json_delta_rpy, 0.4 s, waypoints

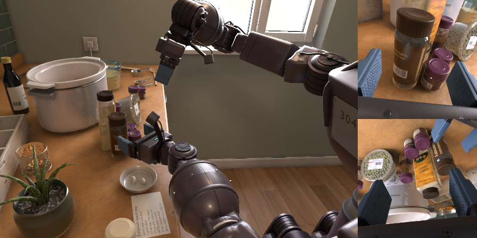R 639 -255 251, 34 -1 -94, 20 98 6, 79. L 726 -171 93, 71 -70 -4, -70 -71 0, 88. Camera 673 437 484, -10 -87 -48, -99 10 4

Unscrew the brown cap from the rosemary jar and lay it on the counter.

{"right": {"position": {"x": -0.3, "y": 0.2, "z": 0.4}, "rotation": {"roll": 8.9, "pitch": 1.5, "yaw": -25.0}}, "left": {"position": {"x": 37.3, "y": -22.1, "z": -3.6}, "rotation": {"roll": -0.1, "pitch": 0.0, "yaw": 0.0}, "grip": 0.81}}
